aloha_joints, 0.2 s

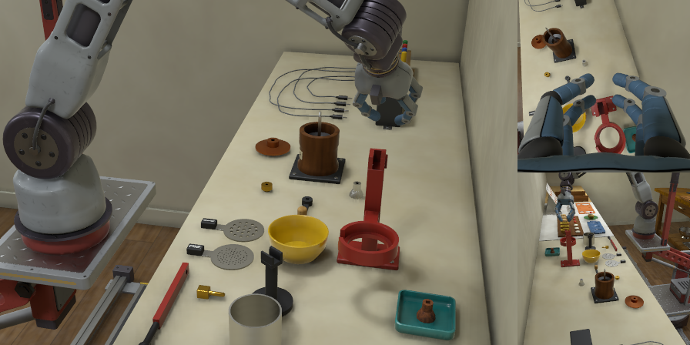R joints -4 22 100 47 57 -11, 839 191 1133, 13 62 -77, 98 -21 0, 26, tips 19 -21 147, 18 21 147, -18 21 146, -18 -21 146. Torso joints 435. Camera 855 -997 1619, -19 86 -47, 98 21 0
[-0.063, 0.388, 1.742, 0.829, 0.987, -0.196, 0.20, 0.019, -0.021, 0.147, 0.018, 0.021, 0.147, -0.018, 0.021, 0.146, -0.018, -0.021, 0.146, 0.435]

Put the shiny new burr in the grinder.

[-0.145, 0.347, 1.807, 0.854, 0.915, -0.154, 0.21, 0.019, -0.021, 0.147, 0.018, 0.021, 0.147, -0.018, 0.021, 0.146, -0.018, -0.021, 0.146, 0.435]
